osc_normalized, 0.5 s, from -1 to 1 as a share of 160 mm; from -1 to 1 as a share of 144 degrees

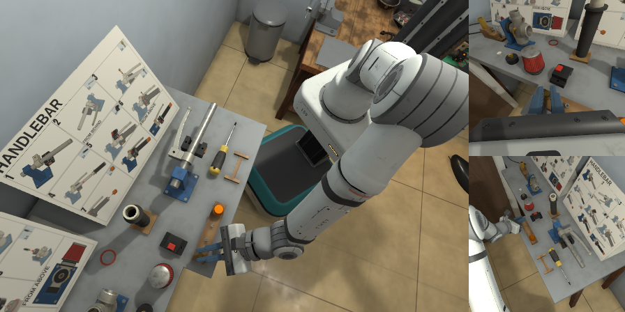R 672 170 48, 77 -31 -55, -37 -93 1, 11. Camera 685 174 745, -30 -26 -92, -85 52 13

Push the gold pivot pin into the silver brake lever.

[-0.063, -0.301, 0.441, 0.000, 0.000, -0.047, 0.99]
